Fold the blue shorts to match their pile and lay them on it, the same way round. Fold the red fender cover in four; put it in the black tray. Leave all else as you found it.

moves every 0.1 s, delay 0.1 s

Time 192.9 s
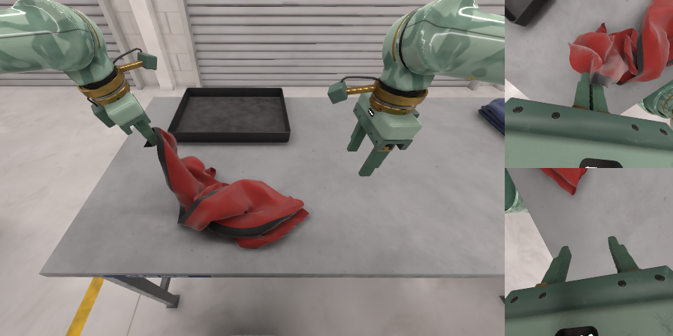C549 R553576322500600500500500600060e614525283 L443575337515598515558504419002e382519279 E500549

L505483497494514506500
L505483497494513506500
L504482497496513508500
L503482498498513509500
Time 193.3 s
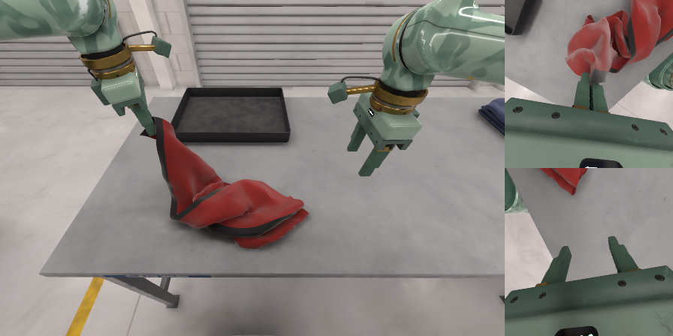C549 R553576322500600500500500600060e614525283 L445567336507600504540501408002e388514283 E500549

L503482498500512510500
L502482498502512512500
L502481499503511512500e517480501
L503481499503511512500
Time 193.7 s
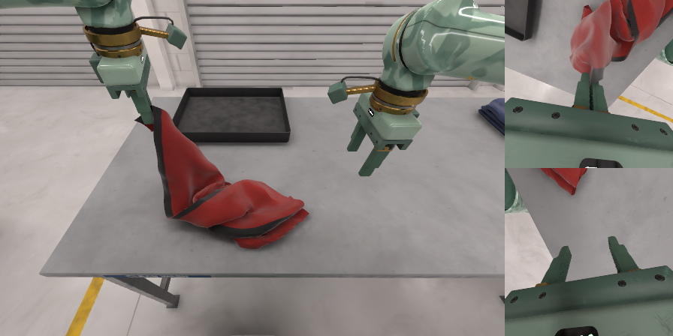C549 R553576322500600500500500600060e614525283 L446559335492600505521507402002e395507285 E500549

L503481498502512512500
L502482498502512512500
L502482498503511511500
L503481498503511511500
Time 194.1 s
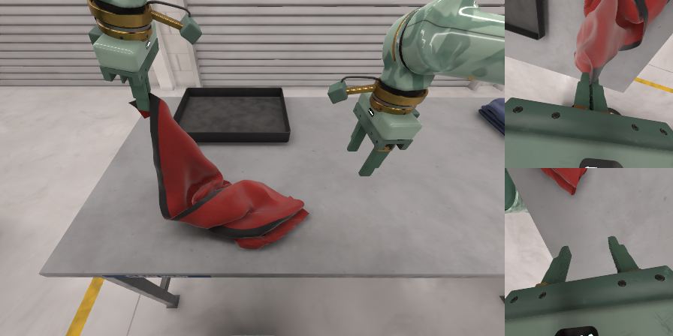C549 R553576322500600500500500600060e614525283 L447551335475596511502512401002e402499285 E500549

L503481498503512512500
L503482498503512512500
L502482498502511511500
L502482497502511511500
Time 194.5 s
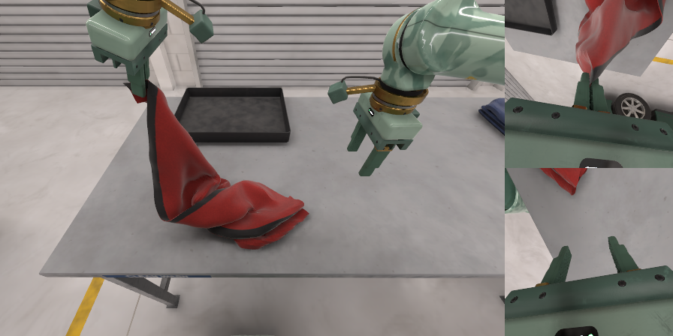C549 R553576322500600500500500600060e614525283 L449544334462590521482515403002e408494284 E500549

L503482497503512512500
L503482497503512512500
L503481497502511512500
L503482497502511511500
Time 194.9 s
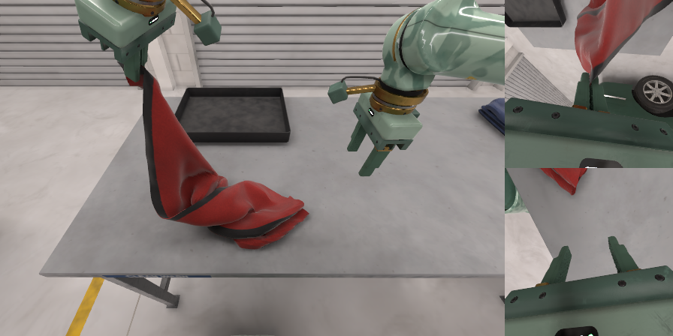C549 R553576322500600500500500600060e614525283 L450536333451581532463514408002e412489282 E500549

L503482497503512511500
L503482497503512512500
L503482497503511512500
L504483497502511511500
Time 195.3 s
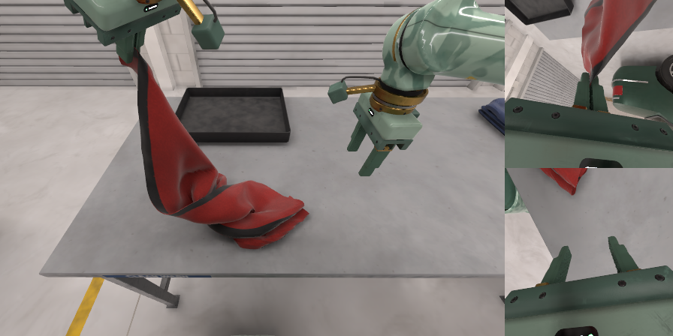C549 R553576322500600500500500600060e614525283 L451528332444570544445509417002e415485280 E500549

L503484497502511511500
L502486497502509510500
L502489497502507507500
L502492498501505505500
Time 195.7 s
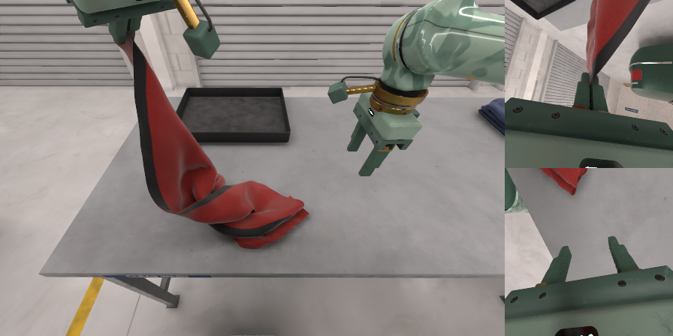C549 R553576322500600500500500600060e614525283 L452522331442560555433502426002e417482278 E500549

hold
L500499499500501501500
hold
L500499499
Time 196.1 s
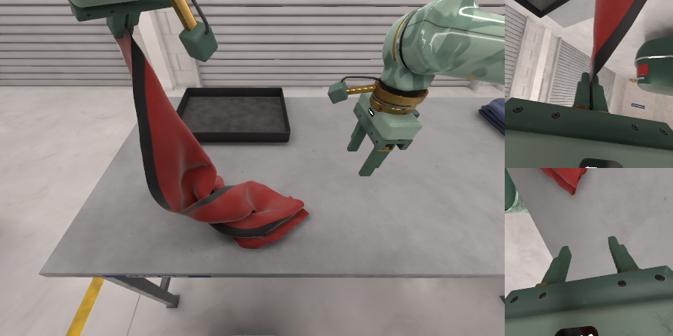C549 R553576322500600500500500600060e614525283 L453521331442558557430500429002e417482277 E500549

hold
hold
R500499499 L500499499
R500496499 L500496499
